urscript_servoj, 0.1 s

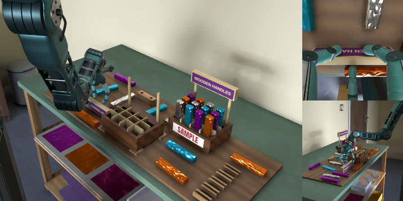R joints -67 18 81 16 -62 155, 234 444 61, -1 0 -100, 0 -100 0, 51, tips 0 -34 153, 29 17 152, -30 17 152. Torso joints 766. Base. Camera 141 -757 834, 23 81 -55, 97 -26 2
servoj([-1.1774, 0.3192, 1.4055, 0.2841, -1.0855, 2.7027])
rq_move(166)
set_thumb([0.000, -0.034, 0.153])
set_index([0.029, 0.017, 0.152])
set_middle([-0.030, 0.017, 0.152])
set_torso([0.766])
set_base([0.000, 0.000, 0.0000])

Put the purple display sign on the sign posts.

servoj([-1.1771, 0.3149, 1.3844, 0.2893, -1.0595, 2.6926])
rq_move(165)
set_base([0.000, 0.000, 0.0001])
